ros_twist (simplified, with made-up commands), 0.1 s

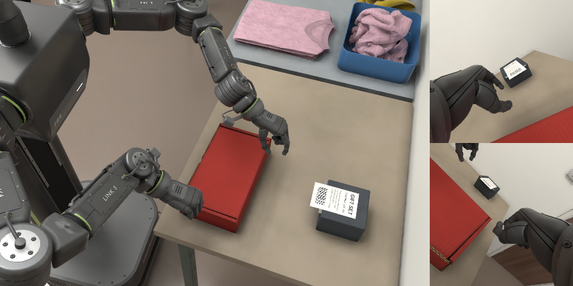R 491 -150 895, 21 0 -98, 98 -1 21, 0, tips 29 54 86, 18 35 53, 5 34 54, -9 32 49, -19 32 46. L 653 58 918, 25 -22 -94, -96 6 -27, 18, tips 13 -18 104, 13 -60 105, 5 -37 62, -9 -34 56, -18 -33 50. Base. Camera 654 -598 1760, -15 60 -79, 97 24 0

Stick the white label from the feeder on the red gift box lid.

right_twist: {linear: {x: 0.000, y: 0.000, z: 0.000}, angular: {x: 0.00, y: 0.00, z: 0.00}}
right_gripper: {position: 0.000}
right_thumb: {thumb_x: 0.000, thumb_y: 0.000, thumb_z: 0.000}
right_index: {index_x: 0.000, index_y: 0.000, index_z: 0.000}
right_middle: {middle_x: 0.000, middle_y: 0.000, middle_z: 0.000}
right_ring: {ring_x: 0.000, ring_y: 0.000, ring_z: 0.000}
right_little: {little_x: 0.000, little_y: 0.000, little_z: 0.000}
left_twist: {linear: {x: 0.189, y: -0.071, z: 0.002}, angular: {x: -0.12, y: -0.90, z: -0.10}}
left_gripper: {position: 0.014}
left_thumb: {thumb_x: 0.000, thumb_y: 0.024, thumb_z: 0.010}
left_index: {index_x: -0.010, index_y: -0.071, index_z: 0.020}
left_middle: {middle_x: 0.000, middle_y: 0.010, middle_z: 0.010}
left_ring: {ring_x: 0.011, ring_y: 0.001, ring_z: 0.002}
left_little: {little_x: 0.010, little_y: 0.000, little_z: 0.010}
cmd_vel: {linear: {x: 0.000, y: 0.000}, angular: {z: 0.00}}
